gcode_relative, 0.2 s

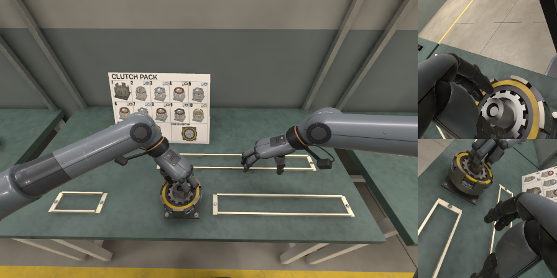R 429 -197 148, -1 0 -100, 26 97 0, 88, tips 17 -6 124, 28 99 125, 6 99 125, -13 41 66. L 406 67 115, -1 -1 -100, 55 84 -1, 49, tips 16 -14 123, 26 -79 125, 6 -79 125, -13 -40 67. Base. Camera 129 -6 633, 67 -5 -74, -7 -100 0

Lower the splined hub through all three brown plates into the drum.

T1 G91 G1 X0.0 Y0.0 Z0.0 A0.0 B0.0 C0.0 S88.5
T2 G91 G1 X6.2 Y20.6 Z12.0 A0.0 B-0.1 C4.1 S48.7
